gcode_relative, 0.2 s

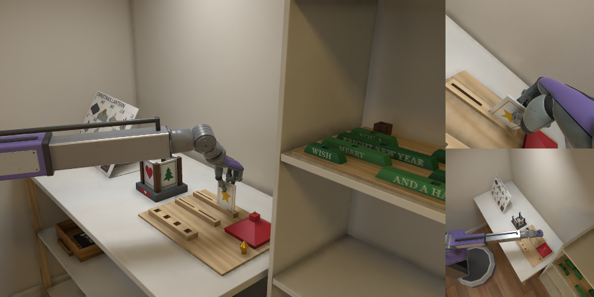R 917 -95 899, 0 0 -100, 96 29 0, 2, tips 15 38 122, 24 54 121, 6 55 123, -9 31 78, -18 32 70. Base. Camera 371 -1199 1494, 41 84 -35, 90 -43 1

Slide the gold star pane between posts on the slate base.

G91 G1 X0.0 Y0.0 Z0.0 A0.0 B0.0 C0.0 S0.0
M100 (thumb) 2.0 12.7 -6.2
M100 (index) -0.9 -6.1 -1.6
M100 (middle) 0.0 -6.2 -3.5
M100 (ring) 0.0 0.0 -2.0
M100 (little) 0.7 -1.3 -4.7
